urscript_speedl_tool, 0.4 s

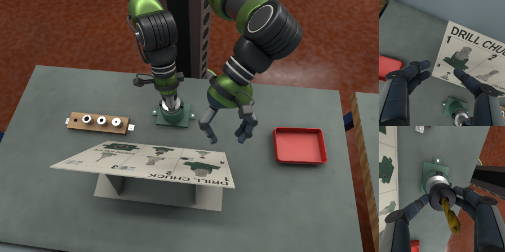R -81 605 357, -5 98 21, -18 -21 96, 43, tips 0 -31 145, 12 29 147, -12 29 146. L 72 489 174, 3 86 -50, -99 -6 -16, 44, tips 0 32 145, 12 -30 147, -12 -30 147. Base. Camera 762, -3 93 38, 100 3 0

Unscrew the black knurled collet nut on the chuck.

speedl(in_tool([0.000, 0.001, 0.000, 0.00, 0.00, -0.02]), a=5) # right
rq_move(199) # right
set_thumb([0.000, 0.004, 0.000]) # right
set_index([0.000, 0.000, 0.000]) # right
set_middle([0.000, -0.003, 0.000]) # right
speedl(in_tool([0.000, 0.000, 0.000, 0.00, 0.00, 0.00]), a=5) # left
rq_move(164) # left
set_thumb([0.000, 0.000, 0.000]) # left
set_index([0.000, 0.000, 0.000]) # left
set_middle([0.000, 0.000, 0.000]) # left
set_base([0.000, 0.000, 0.000])
